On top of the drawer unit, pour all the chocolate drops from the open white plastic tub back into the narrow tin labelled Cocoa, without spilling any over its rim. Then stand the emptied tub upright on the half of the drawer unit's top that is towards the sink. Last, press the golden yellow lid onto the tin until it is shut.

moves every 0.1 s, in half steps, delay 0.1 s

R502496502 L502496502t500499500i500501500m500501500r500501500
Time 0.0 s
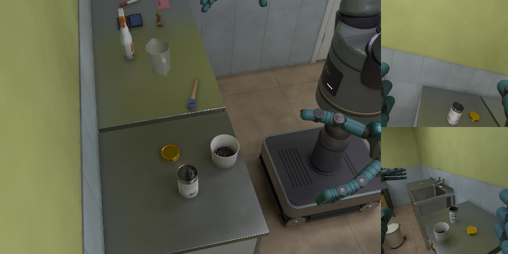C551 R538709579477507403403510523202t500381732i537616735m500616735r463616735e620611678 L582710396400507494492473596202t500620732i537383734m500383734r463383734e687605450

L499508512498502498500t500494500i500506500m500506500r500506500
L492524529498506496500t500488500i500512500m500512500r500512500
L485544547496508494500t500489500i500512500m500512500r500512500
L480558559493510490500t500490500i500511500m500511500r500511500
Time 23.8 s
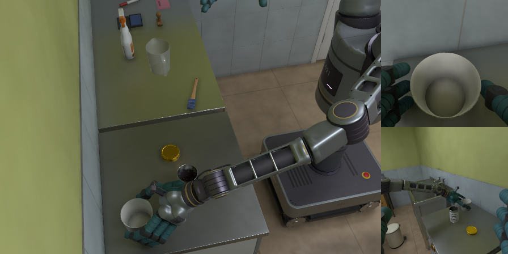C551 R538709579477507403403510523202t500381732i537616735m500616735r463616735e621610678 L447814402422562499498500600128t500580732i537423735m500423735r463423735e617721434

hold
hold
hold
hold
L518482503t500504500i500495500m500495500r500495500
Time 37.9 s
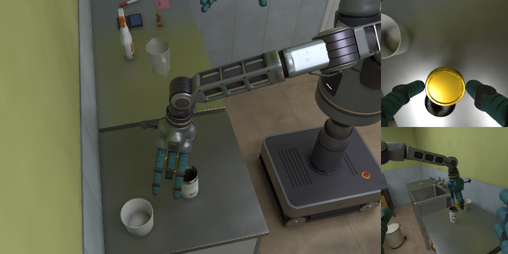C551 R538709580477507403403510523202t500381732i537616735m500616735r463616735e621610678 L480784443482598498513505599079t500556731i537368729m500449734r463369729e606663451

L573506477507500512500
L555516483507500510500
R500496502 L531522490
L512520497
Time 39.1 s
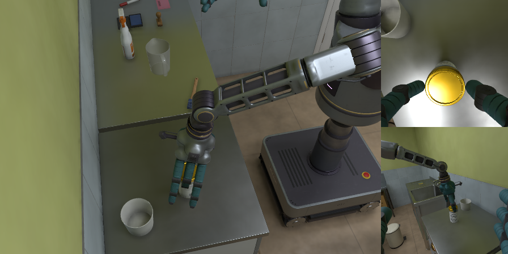C551 R538709580477507403403510524202t500381732i537616735m500616735r463616735e621610678 L490791439483598501513501599079t500556731i537368729m500449734r463369729e610664446

R504496500 L502508502496500492500
L502508500
L502506500
L502502500
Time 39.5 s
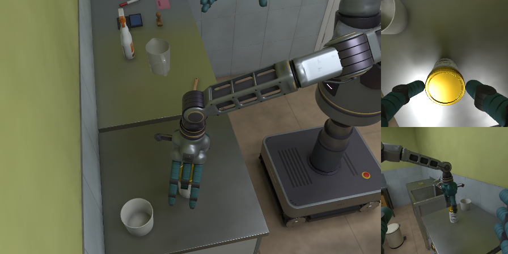C551 R538709580477507403403510524202t500381732i537616735m500616735r463616735e621610678 L490793439489599499513502599079t500556731i537368729m500449734r463369729e605669449

hold
hold
L504502502t500494500i500499499m500510499r500498499
L504506502t500489499i500497498m500517497r500497499
L504508500t500484497i500501500m500525494r500499500
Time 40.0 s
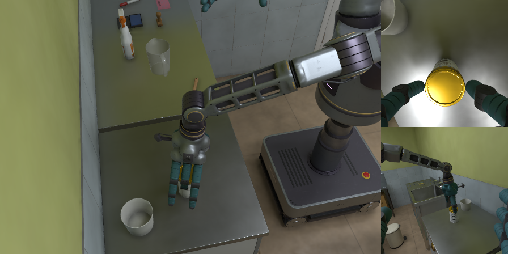C551 R538709580477507403403510523202t500381732i537616735m500616735r463616735e621610678 L490794439489599499513502599079t500556731i537368729m500449734r463369729e605669449

L504510500i500504502m500526494r500504502
L504512500t500484497i500506503m500526494r500507503
L504512500i500506503r500507503
L504512500i500505502
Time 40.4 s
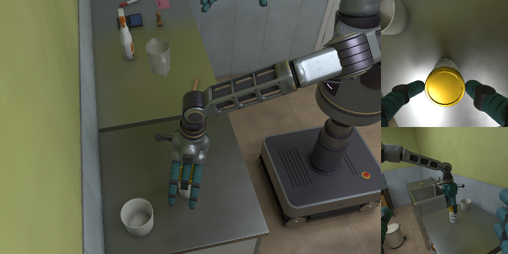C551 R538709580477507403403510523202t500381732i537616735m500616735r463616735e620610678 L490794439489599499513502599077t500555731i537371730m500449734r463371730e605669449

hold
hold
L504504500i500501501r500502501
L504498500t500488498m500520496r500501501
L504496500t500496499m500507499r500501500
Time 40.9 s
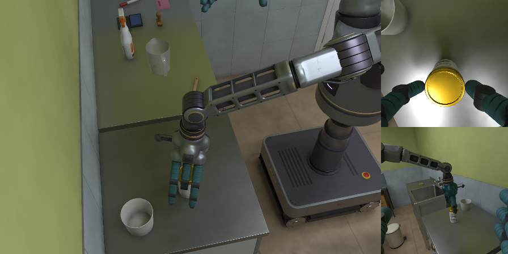C551 R538709580477507403403510523202t500381732i537616735m500616735r463616735e620610678 L490794439489599499513502599077t500555731i537375732m500449734r463375731e605669449

Lt500501500i500500499m500499500r500499499
Lt500501500i500500499m500499500
Lt500502500m500498500
Lt500502500i500499500m500498500
Lt500505500i500492497m500495500r500493497
Lt500505500i500477488m500495500r500478488
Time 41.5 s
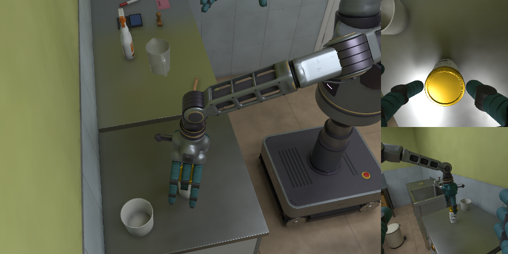C551 R538709580477507403403510523202t500381732i537616735m500616735r463616735e621610678 L490794439489599499513502599083t500558731i537375731m500446734r463374731e605669449

Li500474485r500473485
Lt500501501i500474484r500479486
L502494502t500503501i500483487m500497501r500483488
L504480502500500502500t500508501i500488490m500492501r500488490
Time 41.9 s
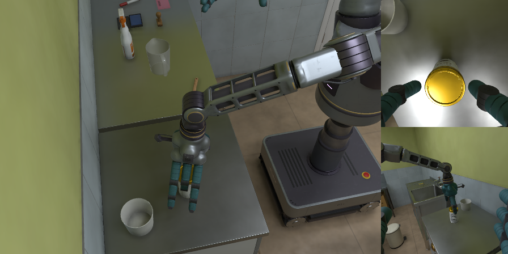C551 R538709580477507403403510523202t500381732i537616735m500616735r463616735e621610678 L490794439489599499513502599091t500562731i537349717m500442734r463349717e605669449

L506464504500500504500t500513500i500493494m500486500
L516444507502500508500t500517500i500495496m500483500r500496496
L525434514503500514500
L539432518503500522500r500498499
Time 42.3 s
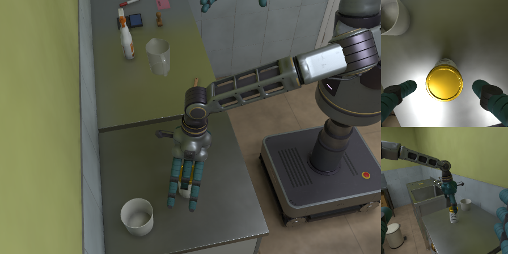C551 R538709580477507403403510523202t500381732i537616735m500616735r463616735e621610678 L491788440486599499512503599114t500572732i537336707m500430735r463338708e609663448

L550434527506502530500
L558444530508502534500e606410463
L558452532510502533500e602422472
L558462532512502533500e593434480
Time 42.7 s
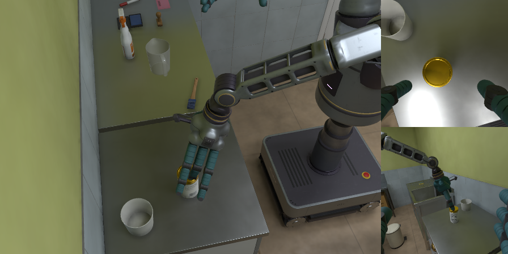C551 R538709580478507403403510523202t500381732i537616735m500616735r463616735e620610678 L500775445464593500512504599128t500580732i537336707m500423735r463336707e633638441

L556470533512502531500e581446487
L550476529510502529500e566456494
L544480527508502526500e546464503
L535486522507502522500
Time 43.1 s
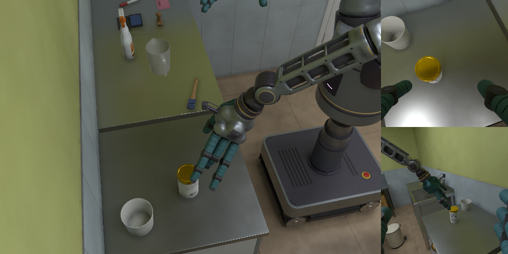C551 R538709580478507403403510523202t500381732i537616735m500616735r463616735e620611678 L509768451444583505512502599129t500580732i537336707m500423735r463336707e647625443

R502496502 L527490520507500516500
L517494513504500508500
L508498507
hold
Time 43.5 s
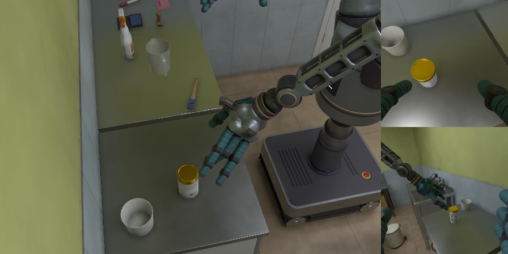C551 R538709580477507403403510523202t500381732i537616735m500616735r463616735e620610678 L513766454436576508513501599129t500580732i537336707m500423735r463336707e649620446

hold
hold
hold
L500496506
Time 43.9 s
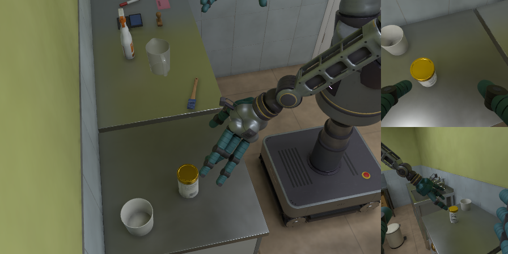C551 R538709580477507403403510523202t500381732i537616735m500616735r463616735e620610678 L513767454436577508513500599129t500580732i537336707m500423735r463336707e649621445

hold
hold
L502498502
hold
